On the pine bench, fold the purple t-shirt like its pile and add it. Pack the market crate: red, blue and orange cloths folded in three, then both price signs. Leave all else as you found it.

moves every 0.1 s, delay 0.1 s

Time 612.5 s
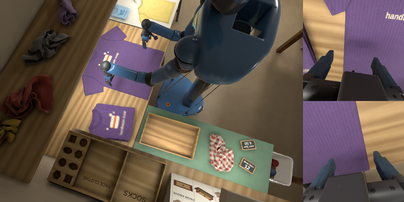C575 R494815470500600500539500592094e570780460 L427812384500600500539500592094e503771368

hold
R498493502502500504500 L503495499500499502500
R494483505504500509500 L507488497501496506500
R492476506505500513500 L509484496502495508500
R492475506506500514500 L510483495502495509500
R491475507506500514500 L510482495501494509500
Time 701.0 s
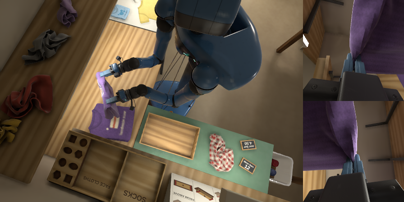C575 R420753367406518472483402494007e516797424 L433753321406518472517598505008e548796335

hold
hold
hold
hold
hold
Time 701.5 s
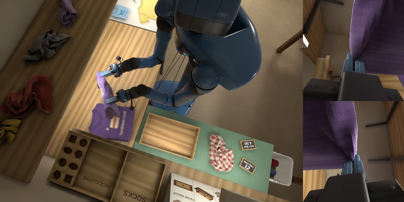C575 R420753367406518472483402494007e516797424 L433753321406518472517598505008e548796335

hold
hold
hold
hold
hold
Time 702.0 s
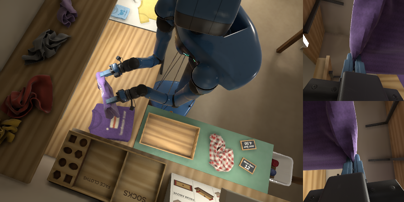C575 R420753367406518472483402494007e516797424 L433753321406518472517598505008e548796335

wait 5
R493498494 L491498493500501501500
R486497487500501500500 L481497485500502501500
R483497485500502500500 L476498482500502500500
R483498485500502500500 L476498482501502500500
R483498486500502501500 L476497483501502501500
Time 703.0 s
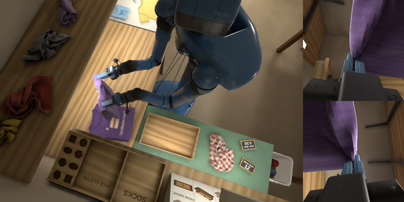C575 R413752361405518474483402495007e510796417 L424752314405518475517598505008e540794332

R484498487 L477497485500502501500
R484498487500501501500 L478498486500502501500
R483498488500502500500 L478498486500502500500
R483498487 L477498486500502500500
R482499487500501500500 L476499486500502501500
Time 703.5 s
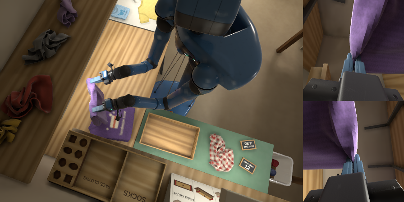C575 R403751354404518477483402496007e503792410 L411751306404518479517598504008e530789328

R482499488500502501500 L476499487500502501500
R482498489 L476499488500503501500
R483499489500501500500 L476499488
R483500490500501500500 L476499488500502500500
R482499490500501500500 L476499489500502500500
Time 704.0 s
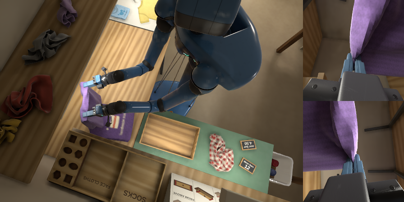C575 R393751347404518480483402496007e496788404 L397751299403517483517598503008e520783323

R481500490500502500500 L476500489501502500500
R481501490 L476500490501502501500
R481501490500501501500 L475500490500502501500
R481500491500501501500 L475501490500502500500
R481501491500501500500 L475501491500502500500
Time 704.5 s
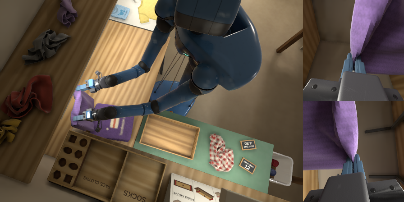C575 R382752341403517482483401497007e489783398 L382752293402517487517598503008e510775319

R480502492500501500500 L474501492500502501500
R480502492500502501500 L474502492500502501500
R480502492 L474502492500502500500
R480502492500501500500 L474502492500502500500
R479503493 L474502493500502500500
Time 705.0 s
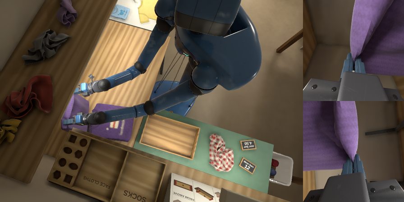C575 R370753337403517485483402497007e482777394 L367753288402517491517599502008e499764314

R479503493500501500500 L474503494500502500500
R479503493500502500500 L473503494500502500500
R481503494 L474503495500502501500
R489502497 L485502497
hold
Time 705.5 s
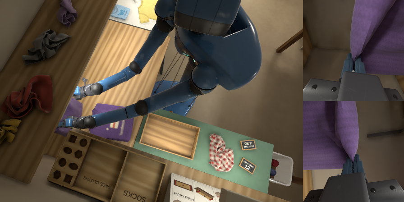C575 R360756333402518487483402498007e475770390 L354755285402517494517599501008e489746311

hold
hold
R501499500
L500499500
hold
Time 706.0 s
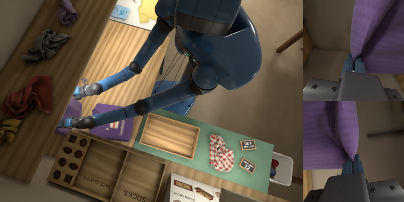C575 R360755333402518487483402498007e475770390 L354755285402517494517599501008e489746311

hold
hold
hold
hold
hold
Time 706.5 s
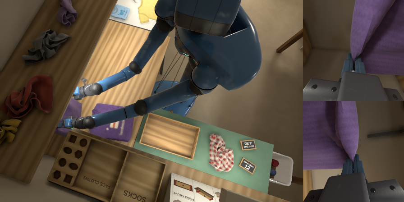C575 R360755333402518487483402498007e475770390 L354755285402517494517599501008e489746311

hold
hold
hold
hold
hold
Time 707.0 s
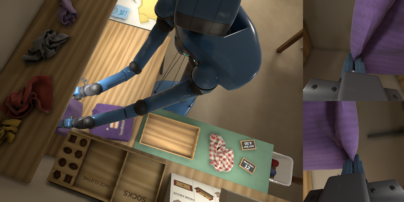C575 R360755333402518487483402498007e475770390 L354755285402517494517599501008e489746311

hold
hold
hold
hold
hold
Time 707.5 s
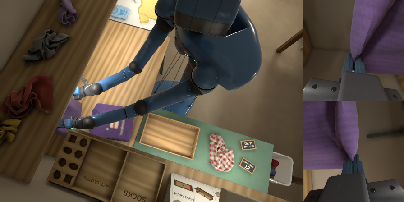C575 R360755333402518487483402498007e475770390 L354755285402517494517599501008e489746311

hold
hold
hold
hold
hold
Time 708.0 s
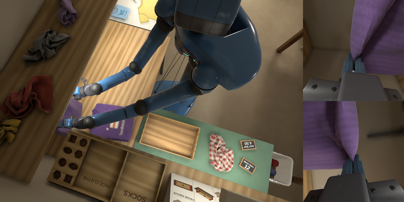C575 R360755333402518487483402498007e475770390 L354755285402517494517599501008e489746311

hold
hold
hold
hold
hold
R504507500 L504508500501500500500
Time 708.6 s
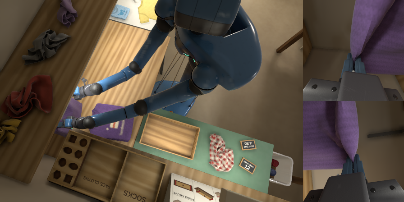C575 R360755333402518487483402498007e475770390 L354755285402517494517599501008e489746311

R508516499 L509516500501501499500
R511519498500500500500 L511518499500502499500
R512517498 L512516499
R513515498500500499500 L513516499500501500500
R513515499 L513514499500502499500
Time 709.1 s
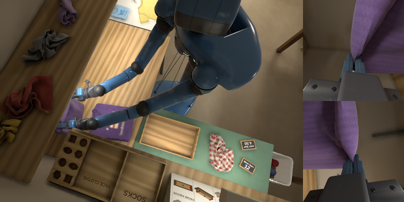C575 R365764332403518487482402498007e480775392 L359764285402519496519598501008e494754310

R514512499500500499500 L514511499
R516511499501500499500 L516511498501501499500
R517510498501500499500 L517510498501501499500
R518510498500500499500 L518509498500501499500
R519508498500500499500 L519509499500502499500
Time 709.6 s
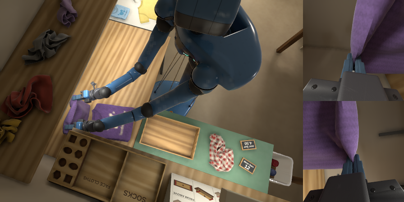C575 R373771332403521487479402497007e486779393 L367771284402522499522598501008e501764310

R520508498500500498500 L520508498500502499500
R520508498 L520507498500501499500
R520509498501501499500 L520508498500501499500
R520509497501500499500 L520509498500501499500
R519509498500500498500 L520509498501501498500
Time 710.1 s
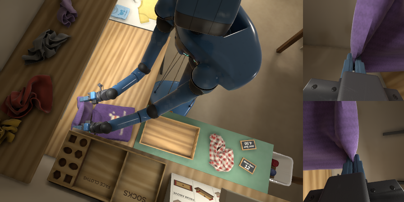C575 R384776330404524488477403497007e492783395 L378776282403524501524597500008e510773311

R519509498500500498500 L519509498501501498500
R519510498501500498500 L518509498500502499500
R518510498500500498500 L518510498500502498500
R518510498500501498500 L518511498500501497500
R518511498501501498500 L517511498500501498500
